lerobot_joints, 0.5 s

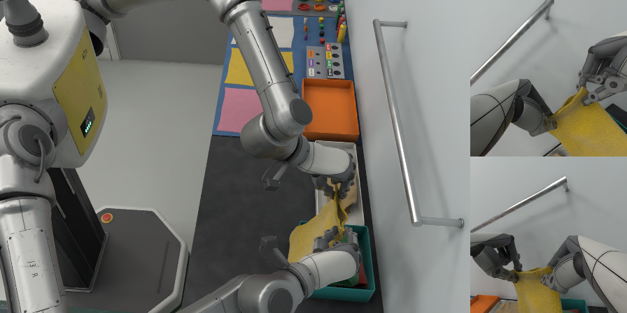R joints 38 72 -54 104 28 2 104, 701 -258 264, 22 85 -47, 95 -8 29, 0, tips 17 42 134, 18 59 135, 7 48 68, -11 46 61. L joints 123 8 -115 68 -105 54 -85, 704 -172 275, 31 6 -95, -95 6 -31, 0, tips 17 -39 135, 18 -56 136, 7 -49 68, -11 -47 60. Torso joints 702. Base. Camera 525 -720 1036, -5 64 -77, 100 7 0
{"right_j1.pos": 38.4, "right_j2.pos": 72.4, "right_j3.pos": -53.6, "right_j4.pos": 104.3, "right_j5.pos": 28.4, "right_j6.pos": 1.8, "right_j7.pos": 104.4, "right_grip.pos": 0, "right_thumb_x.pos": 17.1, "right_thumb_y.pos": 41.8, "right_thumb_z.pos": 133.7, "right_index_x.pos": 17.6, "right_index_y.pos": 58.9, "right_index_z.pos": 135.1, "right_middle_x.pos": 7.3, "right_middle_y.pos": 48.2, "right_middle_z.pos": 67.5, "right_ring_x.pos": -11.0, "right_ring_y.pos": 46.1, "right_ring_z.pos": 60.5, "left_j1.pos": 123.0, "left_j2.pos": 8.4, "left_j3.pos": -115.4, "left_j4.pos": 68.1, "left_j5.pos": -104.6, "left_j6.pos": 53.6, "left_j7.pos": -85.1, "left_grip.pos": 0, "left_thumb_x.pos": 16.5, "left_thumb_y.pos": -38.8, "left_thumb_z.pos": 135.3, "left_index_x.pos": 17.9, "left_index_y.pos": -55.7, "left_index_z.pos": 135.7, "left_middle_x.pos": 6.9, "left_middle_y.pos": -48.7, "left_middle_z.pos": 67.5, "left_ring_x.pos": -10.8, "left_ring_y.pos": -46.8, "left_ring_z.pos": 60.3, "t1.pos": 701.9, "forward.pos": 0.0, "left.pos": 0.0, "turn_left.pos": 0.0}

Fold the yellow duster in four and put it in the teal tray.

{"right_j1.pos": 43.8, "right_j2.pos": 68.3, "right_j3.pos": -59.3, "right_j4.pos": 95.8, "right_j5.pos": 29.5, "right_j6.pos": 4.6, "right_j7.pos": 102.7, "right_grip.pos": 0, "right_thumb_x.pos": 18.0, "right_thumb_y.pos": 57.3, "right_thumb_z.pos": 128.0, "right_index_x.pos": 20.3, "right_index_y.pos": 43.1, "right_index_z.pos": 128.5, "right_middle_x.pos": 7.2, "right_middle_y.pos": 48.2, "right_middle_z.pos": 67.4, "right_ring_x.pos": -11.0, "right_ring_y.pos": 45.7, "right_ring_z.pos": 60.4, "left_j1.pos": 117.8, "left_j2.pos": 6.2, "left_j3.pos": -116.2, "left_j4.pos": 58.9, "left_j5.pos": -105.6, "left_j6.pos": 50.6, "left_j7.pos": -89.4, "left_grip.pos": 0, "left_thumb_x.pos": 18.5, "left_thumb_y.pos": -59.8, "left_thumb_z.pos": 128.3, "left_index_x.pos": 20.8, "left_index_y.pos": -36.7, "left_index_z.pos": 128.0, "left_middle_x.pos": 6.9, "left_middle_y.pos": -49.0, "left_middle_z.pos": 67.6, "left_ring_x.pos": -10.8, "left_ring_y.pos": -46.1, "left_ring_z.pos": 60.6, "t1.pos": 702.0, "forward.pos": 0.2, "left.pos": -0.1, "turn_left.pos": 0.0}
